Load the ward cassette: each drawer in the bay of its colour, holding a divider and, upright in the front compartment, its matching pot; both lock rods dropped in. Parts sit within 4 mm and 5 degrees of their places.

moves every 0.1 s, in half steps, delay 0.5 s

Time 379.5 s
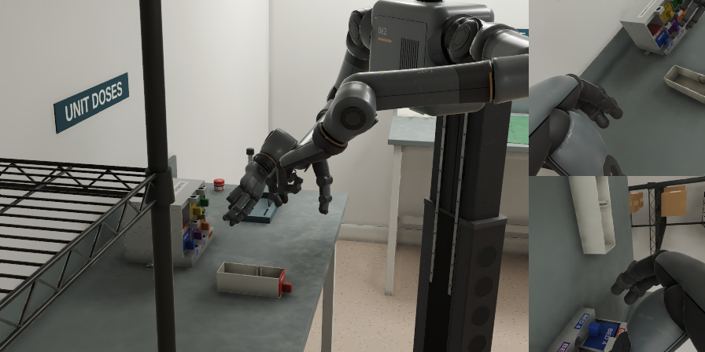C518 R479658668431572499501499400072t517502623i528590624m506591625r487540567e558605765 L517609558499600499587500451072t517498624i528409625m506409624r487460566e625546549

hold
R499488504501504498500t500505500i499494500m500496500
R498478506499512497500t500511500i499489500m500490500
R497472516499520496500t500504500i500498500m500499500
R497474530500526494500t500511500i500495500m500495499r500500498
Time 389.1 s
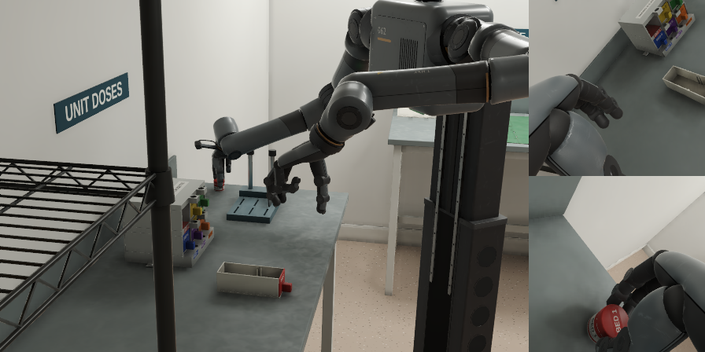C518 R461680794501600499484501599030t517522623i526570625m506567625r487540566e552606762 L517610559499600498586500450072t517498624i528409625m506409624r487460566e624547549

R500424500
R500422500
R500432500t501509498i500495499m500496499r500501498
R500450500t502510498m500495499
R500470500m500496499r500501498
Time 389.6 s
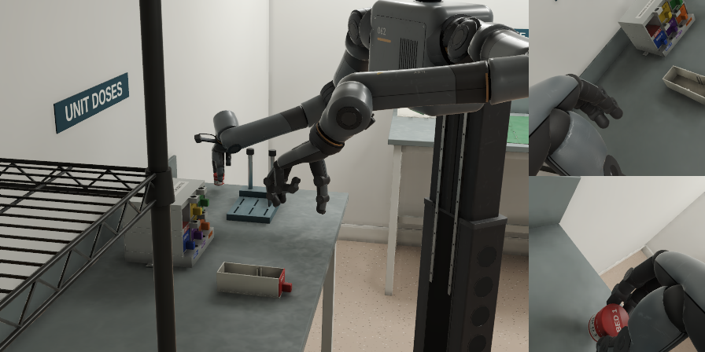C518 R461673794500600499484501599029t517523624i526569624m506566625r487540561e553604765 L517610559500600498586500450072t517498624i528409625m506409624r487460566e624547549

R500486500t501509498r500501498
Rr500501499
Rr500501499
hold
B496500500
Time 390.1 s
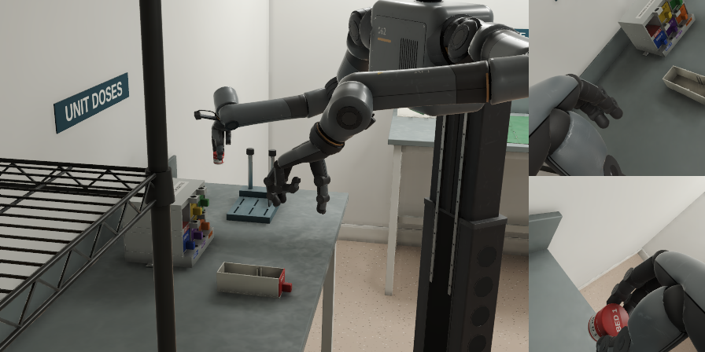C518 R461656794500600499484501599028t517523623i526569624m506566625r487541558e556602769 L517610559499600498586500450072t517498624i528409625m506409624r487460566e624547549

B483500500
B468500500
B459500500
B461500500
B471500501
hold
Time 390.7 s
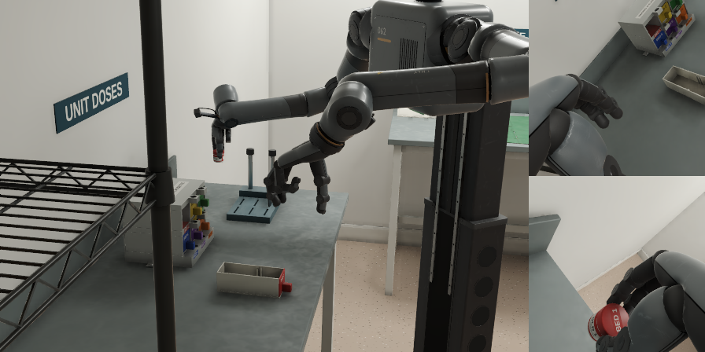C518 R462655794501600499484501599028t517523623i526569624m506566625r486543556e557602769 L517610559500600498586500450072t517498624i528409625m506409624r487460566e625547549

hold
hold
hold
hold
hold
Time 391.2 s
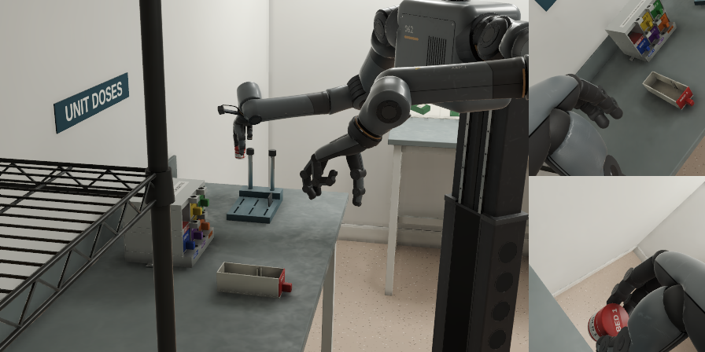C518 R480654802500600499484501599028t517523623i526569624m506566625r486543556e573602776 L536608567499600498586500450072t517498624i528409625m506409624r487460566e641547556

hold
hold
hold
R494504498
R502510501e500512500 L502510501e500512500
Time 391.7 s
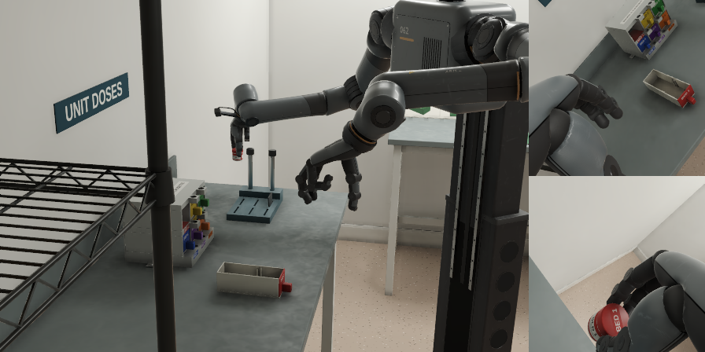C518 R476656800501600499484501599028t517523623i526569624m506566625r486543556e573602776 L532610565500600499586499450072t517498624i528409625m506409624r487460566e641547556

R506526502e500528500 L506526502e500528500
R504542501e500540500 L504542501e500542500
R500550500e501544498 L500550500e500546500
R496550499e499544497 L496550499e500546500
R498542499e500542500 L498544499e500542500
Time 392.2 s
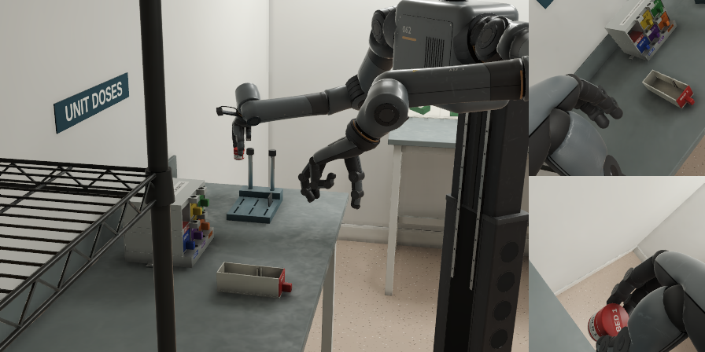C518 R477655801501600499484501599028t517523623i526569624m506566625r486543556e573602776 L533610566500600498586499450072t517498624i528409625m506409624r487460566e641547556

R500528500e501538504 L500528500e500534500
hold
hold
hold
hold
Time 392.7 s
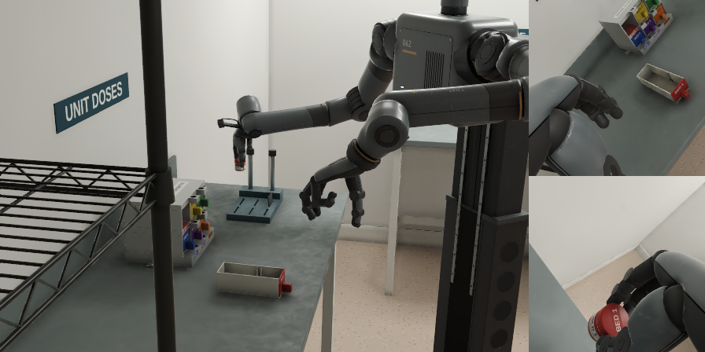C518 R478666801501600499484501599028t517523623i526569624m506566625r486543556e573612776 L534621566499600498586500450072t517498624i528409625m506409624r487460566e641557556

hold
R500482500
R501460498500498500500
R501436492500492500500 L502500501
R497424478500488500500
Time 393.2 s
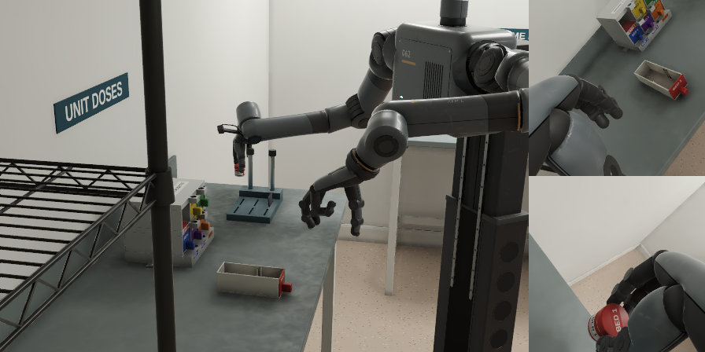C518 R478670801501600499484501599028t517523623i526569624m506566625r486543556e573616776 L534624566499600498586500450072t517498624i528409625m506409624r487460566e641561556

R491420455500484500500
R484426432500482500500t501510498m500495498
R480442412500482500500t501511498e476496497
R479460401501482498500e469500490
R479476395501482498500e466506483
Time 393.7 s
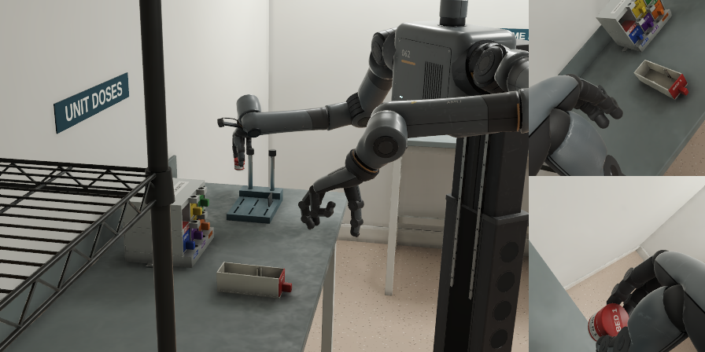C518 R478662800501600499481501598028t517523623i526569624m506566625r486543556e574615778 L534624566500600498586500450072t517498624i528409625m506409624r487460566e641561556

R479486393500482500500t500509498m500496498e464508476
R482494391498482499500t500507499i500496500m500497499e465510472
R483498390498482499500e464510468
R484500390500482500500e463510465
R487500389500482500500i500496499r500500501e464510461
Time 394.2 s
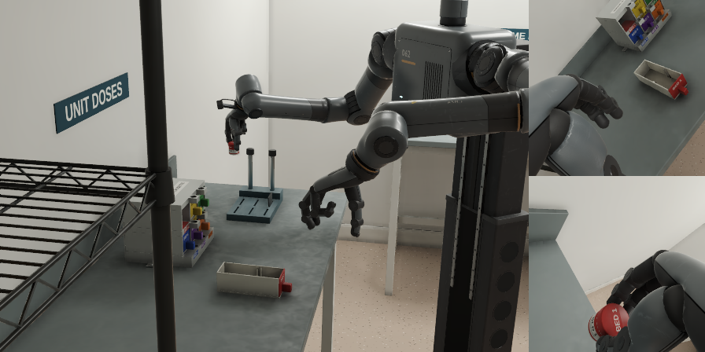C518 R475646784500600499468501595028t517523623i526569624m506566625r486543556e569614778 L534624566499600498586500450072t517498624i528409625m506409624r487460566e641561556

R491500390498482499500e467510460
R493500391498482499500e467508458
R497500390500482500500e468508456
R500500389500482500500t501509498e469508452
R505500390498482499500r500500499e471508451
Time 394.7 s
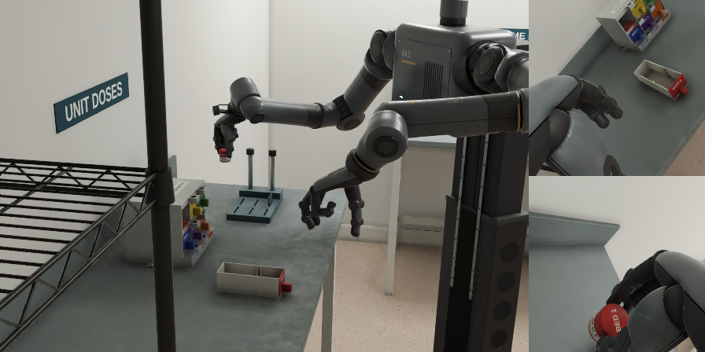C518 R469643752501600500451500587028t517523623i526569625m506566625r486543556e560617770 L534624566499600498586500450072t517498624i528409625m506409624r487460566e641561556

R508500389498482499500t501510498i500496499m500496499e474506450
R512500390500482500500i500495499e475504448
R514500389499482502500e477502447
R520500391498482499500
R524500392498482499500
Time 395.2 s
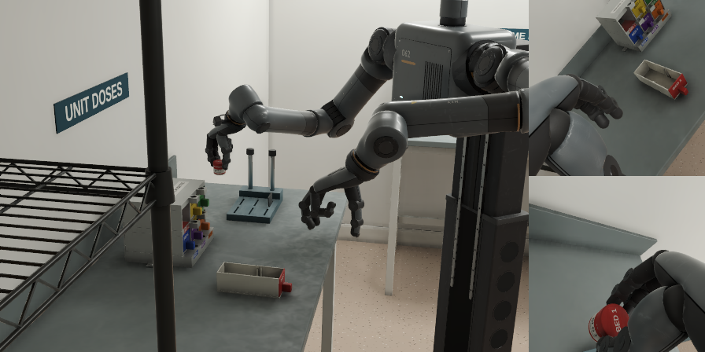C518 R467643722501600501437500578028t517523623i526569625m506566625r486543557e550619758 L534624566500600498586500450072t517498624i528409625m506409624r487460566e641561556

R526500391500482500500t502511498i500494499m500495498
R529500394500482500500
R533498395498482499500e488496444
R535498396497482501500e488494444
R537500396499482502500e493492441
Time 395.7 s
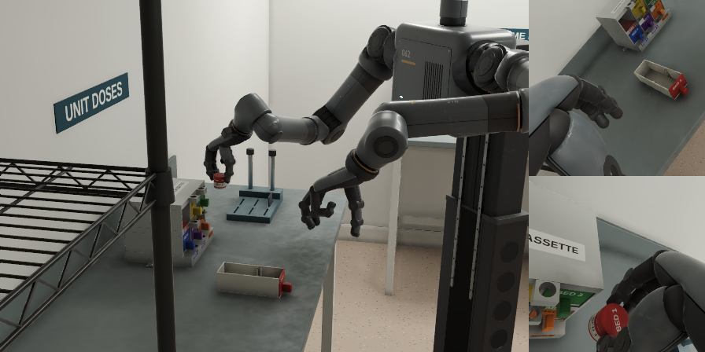C518 R471643693501600500425500566028t517523623i526569625m506566625r486543556e544620744 L534624566500600498586500450072t517498624i528409625m506409624r487460566e641561556

R539500397500482500500e497492438
R541500396498482499500e500490435
R543502398498482499500e503490436
R545508399498480499500e507486437
R545518403500482500500e510486440
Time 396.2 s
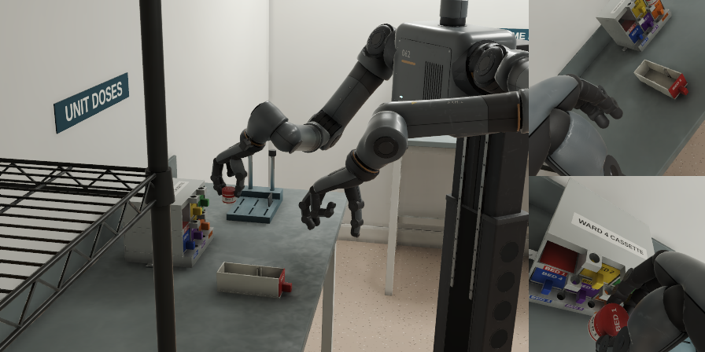C518 R478643667501600501416500554028t517523623i526569625m506566624r486543556e540620728 L534624566500600498586500450072t517498624i528409625m506409624r487460566e641561556

R543536411500482500500
R537554424498482499500
R525570449498484499500
R512576475498488499500
R502566492
